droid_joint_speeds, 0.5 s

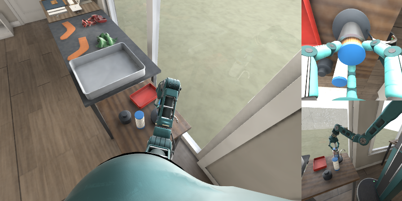R joints 27 27 86 15 -76 158, 542 -204 170, -1 0 -100, -100 6 1, 48, tips 0 -32 151, 27 16 152, -29 16 152. Torso joints 791. Base. Head -14 55. Camera 103 -18 875, 56 -14 -82, -24 -97 0

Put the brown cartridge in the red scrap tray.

[0.00, 0.16, 0.25, -0.01, -0.41, 0.11, 0.78, 0.000, 0.000, 0.000, 0.000, 0.000, 0.000, 0.000, 0.000, 0.000, 0.000, 0.000, 0.000, 0.000, 0.00, 0.00]
